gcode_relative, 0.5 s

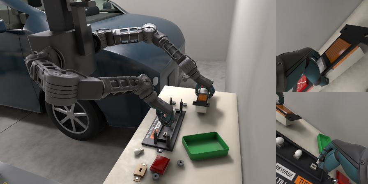R 568 -105 951, 2 0 -100, 100 0 2, 7, tips 15 37 123, 23 61 125, 4 58 124, -10 43 55. L 707 279 924, 1 26 -96, -100 1 -1, 52, tips 15 -12 125, 24 -79 125, 7 -80 125, -11 -43 56. Base. Camera 770 -866 1517, -36 82 -45, 93 37 -6

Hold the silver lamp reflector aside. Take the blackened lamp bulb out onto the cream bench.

T1 G91 G1 X-0.1 Y0.2 Z3.0 A0.0 B0.0 C0.0 S0.0
T2 G91 G1 X0.0 Y0.0 Z0.0 A0.0 B0.0 C0.0 S37.6
